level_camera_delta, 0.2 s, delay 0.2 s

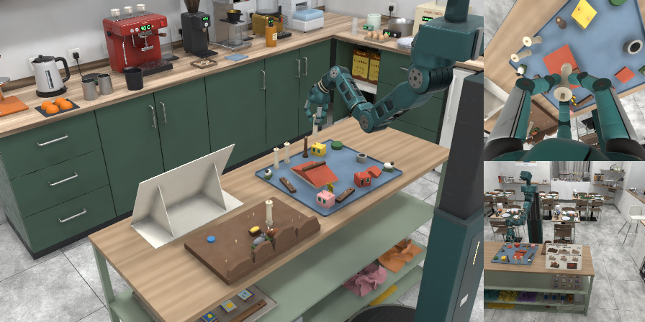R 285 871 1893, -8 99 6, 87 10 -48, 14, tips 0 -15 152, 14 8 152, -13 8 152. Base. Camera 1111, -2 49 87, 100 4 0

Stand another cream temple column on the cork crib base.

R424491427500467500486t500508496i489494495m511494495 B500500500
